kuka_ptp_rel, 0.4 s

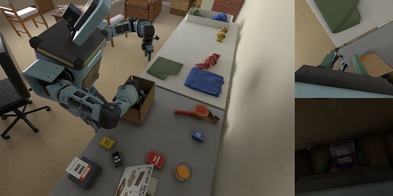R joints 103 17 -107 107 55 -80 107, 460 -36 35, 36 -5 -93, -15 -99 -1, 67. L joints 99 62 -62 122 93 -106 95, 410 298 231, 1 0 -100, 59 -81 1, 57. Torso joints 442. Base. Camera 615 -634 905, -13 62 -78, 97 24 3

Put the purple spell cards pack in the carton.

R: PTP_REL {A1 -1.21, A2 -0.30, A3 -0.58, A4 -1.18, A5 -0.98, A6 0.69, A7 -0.25}
R: GRIP(82.2)
L: PTP_REL {A1 -0.03, A2 -0.04, A3 -0.03, A4 -0.15, A5 -0.05, A6 0.01, A7 -0.12}
